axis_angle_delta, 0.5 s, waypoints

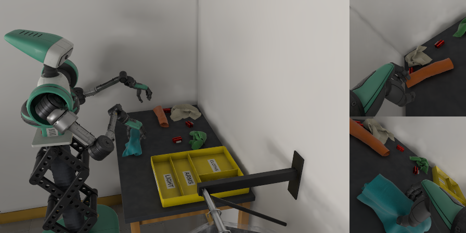R 408 58 57, 2 2 -100, 100 -3 2, 52, tips 16 1 124, 21 69 126, 4 68 126, -13 64 122, -28 90 109. L 498 376 142, 13 3 -99, -97 -22 -14, 36, tips 15 -21 124, 21 -72 125, 4 -72 125, -13 -72 122, -27 -75 109. Base. Camera 329 -1633 1069, 16 87 -47, 98 -19 -3

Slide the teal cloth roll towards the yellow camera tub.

right position: -0.1 -6.1 2.5; rotation: 0.01 -1.00 0.01 4.0; gripper: 3.8; thumb: -0.1 1.7 0.0; index: 0.0 -0.9 -0.2; middle: 0.0 -0.5 -0.1; ring: 0.0 -0.2 0.0; little: 0.0 0.0 0.0
left position: 0.0 -0.1 0.1; gripper: 3.6; thumb: 0.0 0.0 0.0; index: 0.0 0.0 0.0; middle: 0.0 0.0 0.0; ring: 0.0 0.0 0.0; little: 0.0 0.0 0.0
base: 0.0 0.0 0.0
